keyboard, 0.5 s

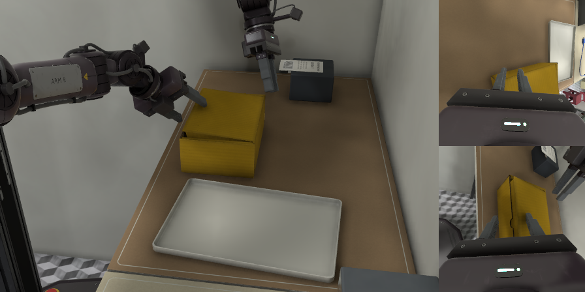R -70 507 1018, 57 66 49, 79 -59 -13, 60. L 113 479 1072, 18 84 -51, -39 -41 -82, 24. Base. Camera 593, 0 51 86, 100 1 0

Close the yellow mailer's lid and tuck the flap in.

R> a2 r1 w1 e1 j1 x1 L> a4 r8 w46 k12 q16 l3
